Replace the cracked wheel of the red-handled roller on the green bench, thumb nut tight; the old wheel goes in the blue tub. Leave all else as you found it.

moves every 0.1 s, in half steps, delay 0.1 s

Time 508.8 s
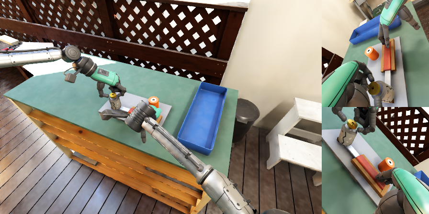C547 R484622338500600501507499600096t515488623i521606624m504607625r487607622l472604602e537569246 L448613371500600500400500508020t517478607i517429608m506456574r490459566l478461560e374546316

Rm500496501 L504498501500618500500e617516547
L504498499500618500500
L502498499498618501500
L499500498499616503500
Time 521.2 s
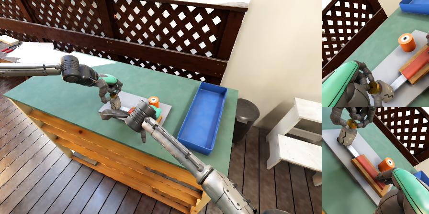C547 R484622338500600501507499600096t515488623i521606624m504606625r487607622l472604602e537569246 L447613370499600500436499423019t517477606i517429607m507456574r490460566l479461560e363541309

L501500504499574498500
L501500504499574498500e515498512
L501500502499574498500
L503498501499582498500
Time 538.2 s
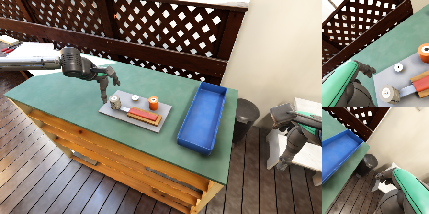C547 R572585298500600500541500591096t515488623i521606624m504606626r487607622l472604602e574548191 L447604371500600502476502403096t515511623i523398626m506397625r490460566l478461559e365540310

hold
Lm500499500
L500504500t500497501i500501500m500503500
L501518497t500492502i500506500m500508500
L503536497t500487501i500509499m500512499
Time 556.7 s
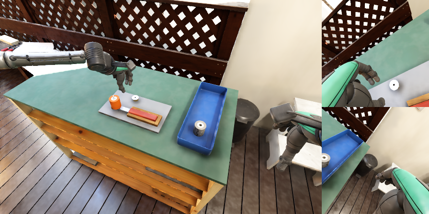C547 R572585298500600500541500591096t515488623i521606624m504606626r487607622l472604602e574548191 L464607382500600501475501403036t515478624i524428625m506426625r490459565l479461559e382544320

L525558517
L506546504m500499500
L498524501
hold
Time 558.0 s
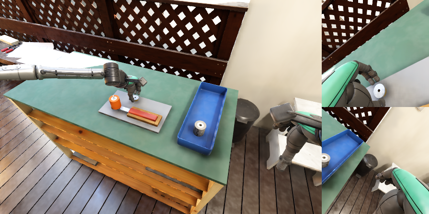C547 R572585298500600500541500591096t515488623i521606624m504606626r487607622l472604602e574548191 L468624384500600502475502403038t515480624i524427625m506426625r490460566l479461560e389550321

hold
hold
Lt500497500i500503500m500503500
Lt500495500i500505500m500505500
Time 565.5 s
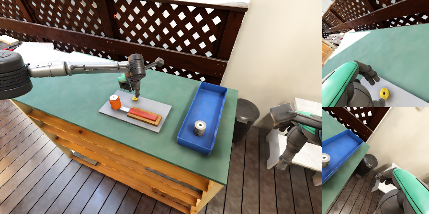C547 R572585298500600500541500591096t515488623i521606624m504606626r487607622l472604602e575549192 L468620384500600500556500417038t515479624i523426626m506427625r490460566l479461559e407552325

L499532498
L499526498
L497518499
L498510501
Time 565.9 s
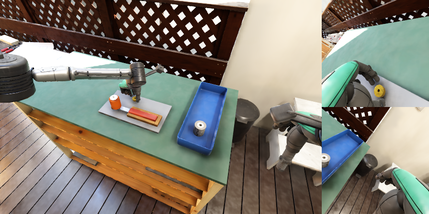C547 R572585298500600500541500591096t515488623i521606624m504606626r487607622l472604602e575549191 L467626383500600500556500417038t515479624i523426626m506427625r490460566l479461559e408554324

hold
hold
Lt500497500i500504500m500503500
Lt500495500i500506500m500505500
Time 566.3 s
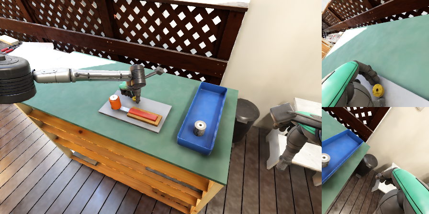C547 R572585298500600500541500591096t515488623i521606624m504606626r487607622l472604602e575549191 L467627383500600500556500417037t515479624i523427626m506427625r490460566l479461559e409554324

L500500500i500506500m500505500
Lt500496500i500506500m500505500
Lt500496500i500506500m500505500
Lt500496500i500506500m500505500
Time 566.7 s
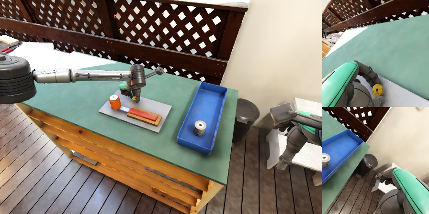C547 R572585298500600500541500591096t515488623i521606624m504606626r487607622l472604602e575549191 L467627383500600500556500417025t515474624i523435626m506434625r490460566l479461559e409555324

Lt500501500i500502500m500505500
Lt500497499i500503499m500501499
Lt501490497i499505498m500503498r500500498l500499499
Lt502484496i499507498m500504498r500500497l501500497
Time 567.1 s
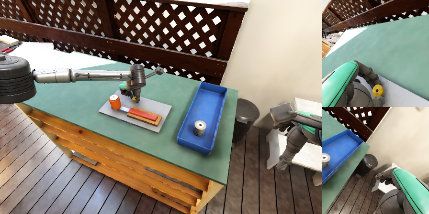C547 R572585298500600500541500591096t515488623i521606624m504606626r487607622l472604602e575549192 L467627383500600500556500417023t515474624i524437626m506436625r490460565l479461559e409555324

Lt502484496i499507498m500506498l501499497
Li499508498r500500497
Lt501486497r500500497l501500498
Ll500500498
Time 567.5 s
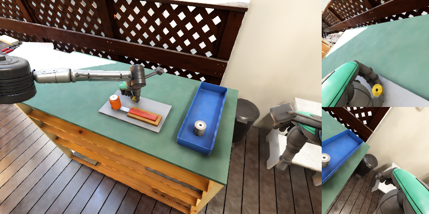C547 R572585298500600500541500591096t515488623i521606624m504606626r487607622l472604602e575549191 L467627383500600500556500417021t515472624i524437626m507436625r490460562l479460556e409555324

Lr500500497l500500498
R496500501 L500496500500498500500
R482500509500498500500 L499478498500490500500t503486496r500499497l500499498
R463504515500496500500e500500517 L499456498500480500500
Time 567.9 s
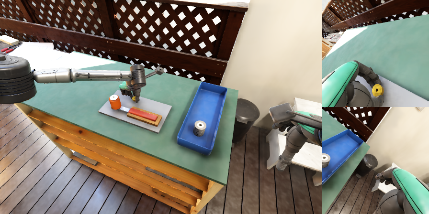C547 R570585298500600500540500592096t515488623i521606624m504606626r487607622l472604602e574549192 L467625383500600500558500419021t514472624i524437626m507436625r490460559l479460553e409554324

R438506529502494499500e499504532 L499438498500472500500
R420506537502492499500e495510546 L497430499500466500500r500499499l500499499
R409510543500490500500e491516558 L490430495500462500500
R407510544500488500500e488516562 L482436492500462500500
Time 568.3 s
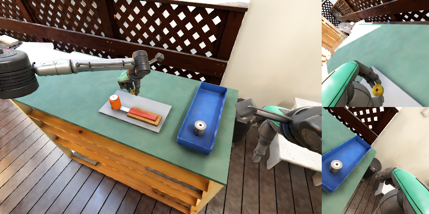C547 R555587305500600500535500594096t515488623i521606624m504606626r487607622l472604602e573551201 L467612383500600500575500434021t515472624i524437626m507436625r490459557l478459552e412550325

R405510545501488502500e485516565 L476446485500462500500r500499499l500499499
R405508545501488502500e480514569 L470454481498462501500
R405508545500490500500 L462462477499462503500
R405508545500490500500 L454472472500462500500e474484503
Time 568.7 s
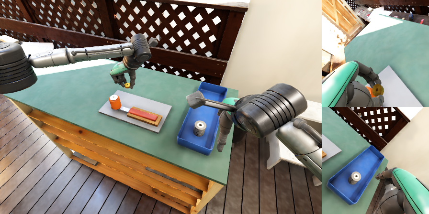C547 R535589314500600500527500596096t515488623i521606624m504606626r487607622l472604602e569554215 L461602379500600500590500457021t515472624i524437626m507436625r490458556l478458551e410547326

R405510545500490500500 L446482468500462500500e463480503
R405510545500488500500 L443488465500464500500e458474502
R405508545502488499500 L451494471498470501500e464474500
R405510545500490500500 L462498477498478501500e475478501
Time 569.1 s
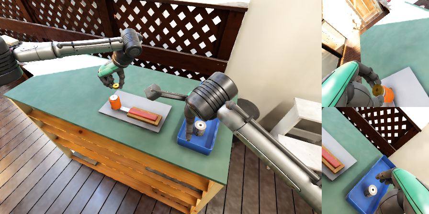C547 R516591323500600500519500598096t515488623i521606624m504606626r487607622l472604602e561556230 L450599372500600501598500481021t515472624i524437626m507436625r490458556l478458551e402542326

R405510545500490500500 L481500488
R405510545501488502500 L494500496
R407514544503488501500
R413524542502490499500e442502551
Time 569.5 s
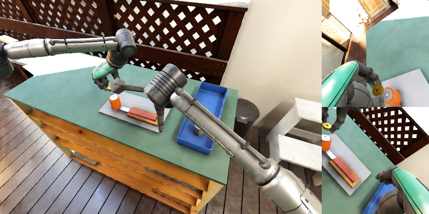C547 R496594332500600499512501599096t515488623i521606624m504606626r487607622l472604602e549557243 L448599371500600500599500485021t515472624i524437626m507436625r490458556l478458551e400541326

R427548535502492499500e448510538 L499500498
R447572525502494499500e457526522
R472592512e472538504
R491592505501500502500e483538493
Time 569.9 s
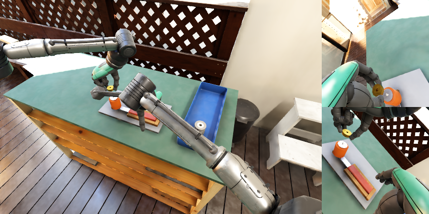C547 R484607337501600500507500600096t515488623i521606624m504606626r487607622l472604602e539562249 L447599370500600500599500485021t515472624i524437626m507436625r490458556l478458551e400541326

R500572500
R501548497
R501520497
hold
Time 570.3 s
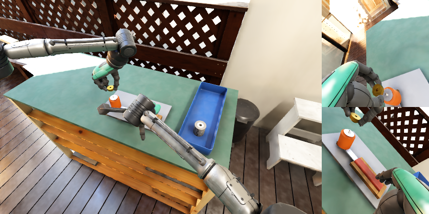C547 R484618337500600500507500600096t515488623i521606624m504606626r487607622l472604602e538566247 L448599370500600500599500485021t515472624i524437626m507436625r490458556l478458551e400541326

R502500499
hold
R500502500 L500502500
R503510501 L502516499e504498501
R504520501 L503532497e509498501
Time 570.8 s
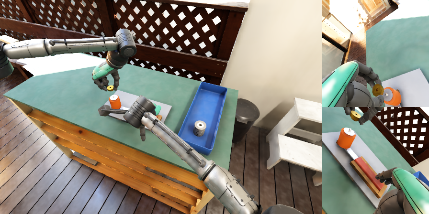C547 R484619338500600500507500600096t515488623i521606624m504606626r487607622l472604602e538567247 L448600371500600500599500485021t515472624i524437626m507436625r490458556l478458551e401541326

R504524501 L501534497e509502501
R502520499 L501528497e504506501
R500512500 L499522498
Rm500501500 L500518500
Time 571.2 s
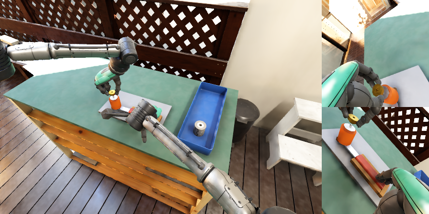C547 R485622338500600501507499600096t515488623i521606624m504606625r487607622l472604602e538568247 L448607370500600500599500485021t515472624i524437626m507436625r490458556l478458551e402542326

L501510502
L501506502
hold
Rm501502500
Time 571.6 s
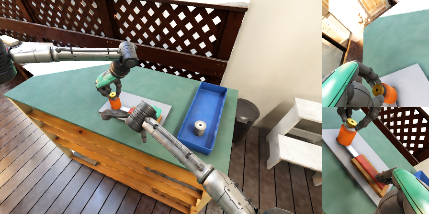C547 R484622338500600502507498600096t515488623i521606624m504606625r487607622l472604602e538568247 L448608370500600500599500485021t515472624i524437626m507436625r490458556l478458551e402542326

L500500500500506500500
Rm501502501 L501500502500546500500
L501500502500588500500
L500500500500612500500e418478485
L500500500500616500500
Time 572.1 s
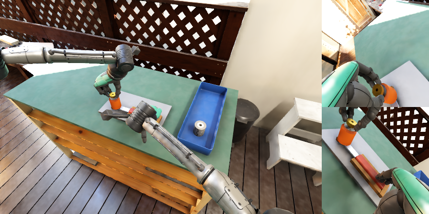C547 R485622338500600502507498600096t515488623i521606624m504606625r487607622l472604602e538568247 L448608370500600500585500447021t516472624i524436626m507436625r490458556l478458551e391540324

Rm501503500 L502500499498616501500
L502500499498616501500
L502500499497616499500
L501500497499614498500
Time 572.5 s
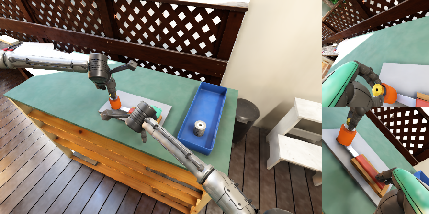C547 R484622338500600502507498600096t515488623i521606624m504607625r487607622l472604602e538568247 L448608370499600500517500401021t516472624i524436626m507436625r490458556l478458551e373538316

L501502497499608498500
L501502497497600499500
Rm500500501 L499502498497590499500e477490483
L499502498497582499500
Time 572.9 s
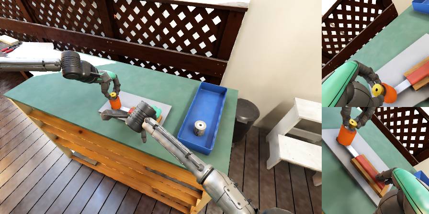C547 R484622338500600502507498600096t515488623i521606624m504608625r487607622l472604602e538568247 L448608370499600500445499416021t515471624i524436626m507435625r490458556l478458551e363537309

Rm500499501 L500502500497576499500
L500502500497574499500
L500502500497576499500
L499502498497576499500
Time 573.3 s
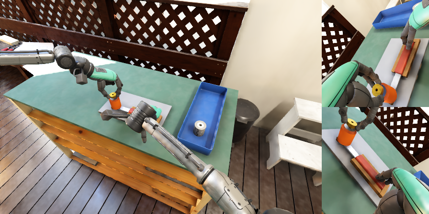C547 R484622338500600502507498600096t515488623i521606624m504608625r487607622l472604602e538568247 L448608370499600501410500457021t515472624i524436626m507435625r490458556l478458551e365537310

Rm500498500 L499502498498584501500
L499502498498600501500
L500502500498614501500
L500502500497618499500
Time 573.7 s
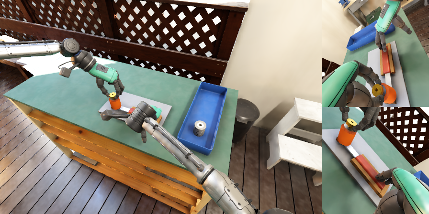C547 R484623338500600502507498600096t515488623i521606624m504608625r487607622l472604602e538568247 L448608370500600501402500521021t515472624i524436626m506435625r490458556l478458551e376540318

Rm499497501 L500502500498618501500
L500502500498616501500
L500502500501616502500e626502525
L498502501501618502500
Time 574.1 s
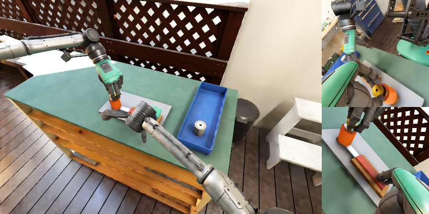C547 R484623338500600502507498600096t515488623i521606624m504607625r487607622l472604602e537568247 L448609370501600500450501586021t516473624i524437626m506436625r490458556l478458551e400543325

R501506497m500497502 L499500503501602502500t501492499i499504499m500503499
Rm500496502 L498500501499566504500t500499500i500501500m500499500
L498500501501532504500t499500500i500499500
L498500501501512502500t499500499i500498500m500497500
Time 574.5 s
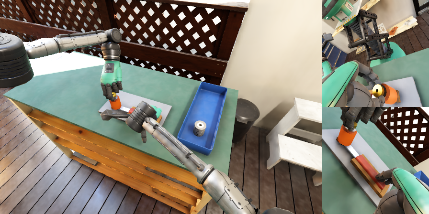C547 R484622338500600502507498600096t515488623i521606624m504608625r487607622l472604602e538568247 L448609370501600499508500600023t516475625i524437626m506436625r490458556l478458551e413543326

Lt500501499i500497500m500497500
Rm500495501 L501502502i500496500m500497500
Lt500505500i500492500m500494500r500501502l500501501
Lt499505500r500502506l501502505
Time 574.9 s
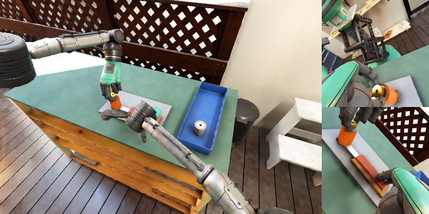C547 R484622338500600502507498600096t515488623i521606624m504607625r487607622l472604602e538568247 L448609370500600499511500599028t516476624i524433626m507433625r490458556l478458551e414543326

Rm500495501 Lt499503500l501503505
L498500501503480501500t499499500l500501504
L500500500503436501500r500500502l500500503e450494503
Rm500494501 L498500501500400500500i500501499r500500502
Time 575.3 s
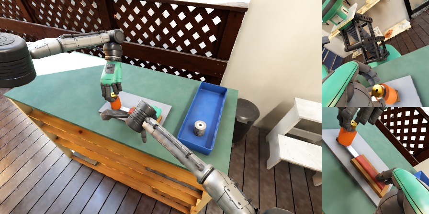C547 R485622338500600502507498600096t515488623i521606624m504607625r487607622l472604602e538568247 L448609370500600501500499600037t515479624i524427626m507428625r490460562l478460556e410543326

L498500501499386498500r500500502
L500500500502382499500r500500502l500500501e374490479
L500498500502382499500r500500502
Rm500494501 L502496499501382497500l500500501
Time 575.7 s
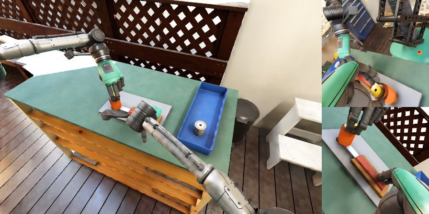C547 R484622338500600502507498600096t515488623i521606624m504607625r487607622l472604602e538568247 L448609370499600501428499569035t515479624i524428625m507428625r490460565l478460558e386541322

L501498497501382497500
L502498499501388497500l501501501e412480455
L500498500501402497500
L502498499501412497500
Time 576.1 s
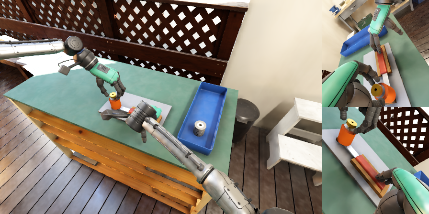C547 R484623338500600502507498600096t515488623i521606624m504607625r487607622l472604602e538568247 L448609370499600500400499496035t515479624i524428625m507428625r490460566l479461559e368538313

Rm500493502 L502500499502418499500
L502498499502422499500
L502500499500424500500
L503498501500422500500
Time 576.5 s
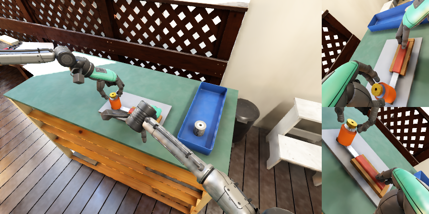C547 R484622338500600502507498600096t515488623i521606624m504607625r487607622l472604602e538568247 L448609370499600500418499442035t515479624i524428625m507428625r490460566l479461559e363537309

L501500502502418499500
L501498504502416499500
L501498504502406499500e537500527
Rm500493501 L501500504501394502500
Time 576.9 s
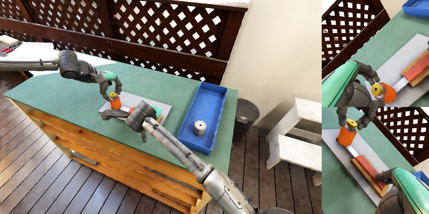C547 R484622338500600502507498600096t515488623i521606624m504607625r487607622l472604602e538568247 L448609370500600499464500407035t515479624i524428625m507428625r490460566l479461559e366538312

L501500502503386501500e579500548
L501502502501382502500
Rm500493501 L501498502501382502500
L501500502499382503500e600510536
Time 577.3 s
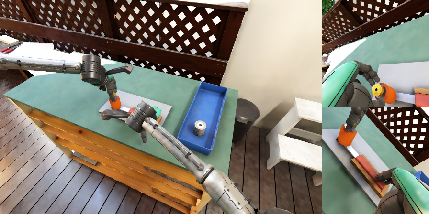C547 R484622338500600502507498600096t515488623i521606624m504607625r487607622l472604602e537568247 L448609370501600500542500409035t515479624i524428625m507428625r490460566l479461559e383539321

L500500500499382503500
L500498500499384503500m500501500
L501500497499410503500t500496500i500503500m500505500
L501502497498444501500
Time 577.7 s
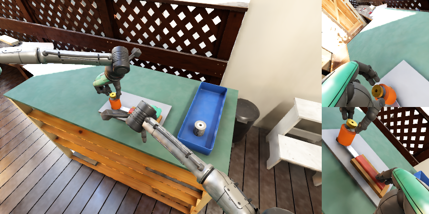C547 R484622338500600502507498600096t515488623i521606624m504606625r487607622l472604602e538568247 L448609371500600501595500469035t515478624i524429625m507429625r490460566l479461559e400542326

Rm499494502 L499502498498474501500t500496500i500504500m500505500
Lt500497500i500503500m500505500e509494501
Lt500497500i500503500m500505500
Lt500497500i500503500m500505500
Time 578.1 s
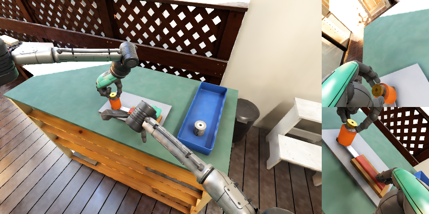C547 R484622338500600502507498600096t515488623i521606624m504606626r487607622l472604602e537568247 L448609370500600500599500486025t515474624i524433625m507435625r490460566l479461559e403542326

Lt500501500i500503500m500500499
Li500503500m500499499
Rm500495501 Lt500499500i500499500m500502499
L500500500500502500500t501493499i500501500m500505499r500500499l500500499
L501500502500534500500t501490498i499503499m499507498r500500497l500500497
L501500502500578500500t501493499i499502500m499505499
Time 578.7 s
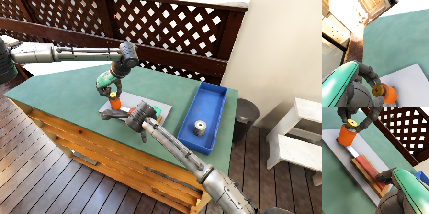C547 R484622338500600502507498600096t515488623i521606624m504606626r487607622l472604602e537568247 L448609370500600500599500483023t515473624i524435625m507436625r490460565l479461559e401542326

Rm500495501 L500498500500606500500t500494499r500500497l501500497
L500498500499614498500t499493498i500502499m500505498r500500497l501499498e412480480
L500500500499616498500t499491498i500504499l501499498
L502500499500616500500t499490497m500506498r500500497l500500498
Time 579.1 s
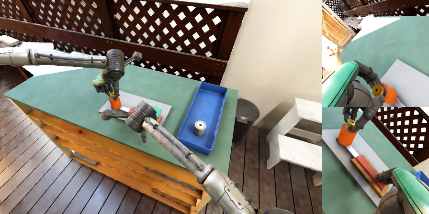C547 R484622338500600502507498600096t515488623i521606624m504606625r487607622l472604602e538568247 L448609370500600500561500421021t516472624i523436625m506437625r490460561l479460555e384538321

Rm500496501 L502500499500616500500t498488497i499504499l500500498
L502500499500616500500t498487496i499505498m500507497r500499497l500500498
Rm501496501 L499500498499610498500m500508497l500499498
L499502498497600499500
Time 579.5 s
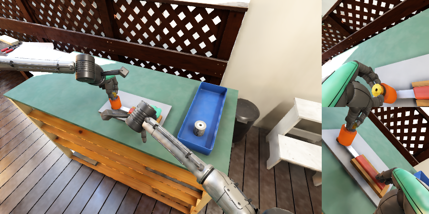C547 R484622338500600502507498600096t515488623i521606624m504606625r487607622l472604602e538568247 L448609370499600500482500402020t515471624i523436625m506436625r491460558l479460553e367538312

L500502500497592499500t499488497r499499499l500499499
L500502500497584499500r499499499l500499499
Rm500497501 L500500500497578499500e497492499
L498502501499576498500
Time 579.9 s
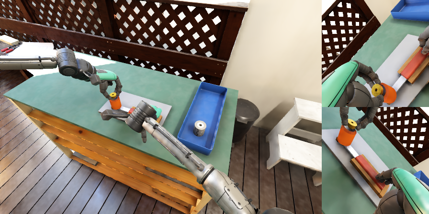C547 R485622338500600502507498600096t515488623i521606624m504606625r487607622l472604602e538568247 L448609370499600500427499432020t515471624i523436624m505436625r490458557l478459551e363537309

L498502501500576500500r500498499
L500502500500578500500
L500500500498582501500
L500500500497596499500
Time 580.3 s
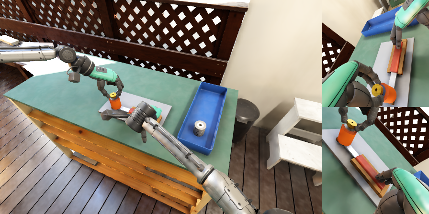C547 R485622338500600502507498600096t515488623i521606624m504606625r487607622l472604602e537568247 L448609370499600500402499479020t515471624i523436624m505436625r490457556l478458551e368538313

L500502500497610499500
L500502500499616498500
L500500500500618500500
Rm500497501 L500502500500618500500
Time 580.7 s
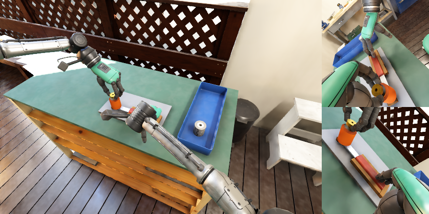C547 R484622338500600502507498600096t515488623i521606624m504606625r487607622l472604602e537568247 L448609370500600500415500553020t515471624i523436624m505437625r490457556l478458551e386542322

L500502500499618503500e631504527
L500500500499618503500
L501498502501610502500t499491498i500502500m501506498
Rm500498501 L501500502501576502500t500497499i500501500m500501499
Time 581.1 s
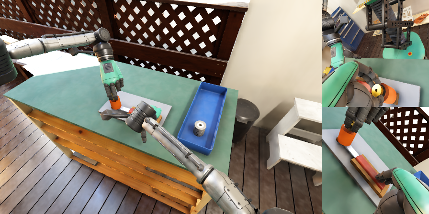C547 R484622338500600502507498600096t515488623i521606624m504606625r487607622l472604602e538568247 L448609370501600500483500599020t515472624i523437624m506437625r490457556l478458551e410543326

L500500500501542504500t499500500i500499500m500499500
L498500501501518504500t499501500i500499500m499498500
Rm500498500 Lt499501500i500498500m500497500
Lt500501500i500497500m500497500
